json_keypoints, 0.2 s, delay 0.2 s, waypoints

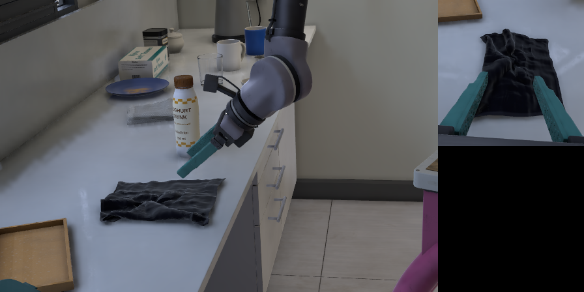R 778 150 927, 73 20 -66, 40 -90 16, 65. Camera -44 1128 1394, 57 -75 -33, -81 -59 -6
{"arm": {"points": [690.5, 125.6, 1005.6, 760.6, 187.9, 919.6, 794.5, 111.3, 933.6]}}

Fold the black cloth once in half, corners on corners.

{"arm": {"points": [715.4, 111.2, 1024.1, 790.5, 176.4, 942.2, 818.2, 87.0, 950.2]}}
